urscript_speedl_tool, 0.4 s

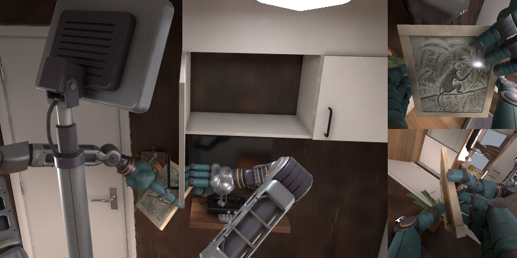R -28 778 1386, -93 29 24, -37 -81 -45, 39, tips 0 -35 232, 37 32 234, 0 32 234, -37 32 234. L -121 836 1418, 60 71 37, 56 -5 -83, 202, tips 0 134 222, 37 -131 225, 0 -131 225, -37 -131 225. Camera 2128, 1 34 94, 100 -1 0

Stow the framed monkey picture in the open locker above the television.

speedl(in_tool([-0.001, -0.014, 0.057, -0.26, 0.00, -0.02]), a=5) # right
rq_move(222) # right
set_thumb([0.000, 0.012, 0.001]) # right
set_index([0.000, -0.015, 0.001]) # right
set_middle([0.000, -0.015, 0.001]) # right
set_ring([0.000, -0.015, 0.001]) # right
speedl(in_tool([0.000, 0.000, 0.000, 0.00, 0.00, 0.00]), a=5) # left
rq_move(0) # left
set_thumb([0.000, 0.003, -0.004]) # left
set_index([0.000, 0.000, 0.000]) # left
set_middle([0.000, 0.003, 0.002]) # left
set_ring([0.000, 0.000, 0.000]) # left
